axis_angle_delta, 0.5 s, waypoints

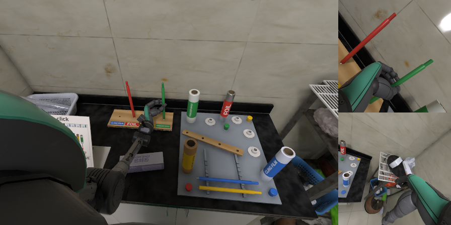R 451 -389 1299, 0 0 -100, 100 0 0, 96, tips 15 -12 123, 21 106 124, 4 106 125, -13 107 122, -28 104 102. L 585 395 929, 94 -34 2, -34 -94 -1, 8, tips 15 -34 124, 24 -58 125, 5 -57 125, -10 -43 56, -22 -42 51. Base. Head 31 45. Camera 70 42 1497, 60 37 -71, 52 -85 0

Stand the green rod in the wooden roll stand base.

right position: 0.0 0.0 0.0
left position: -0.2 0.1 -0.2; rotation: -0.05 0.99 0.10 0.2; gripper: 1.5; thumb: 0.0 0.4 0.0; index: 0.0 -0.3 0.0; middle: 0.0 -0.3 0.0; ring: 0.0 0.1 0.0; little: 0.0 0.0 0.0
base: 0.0 0.0 0.0
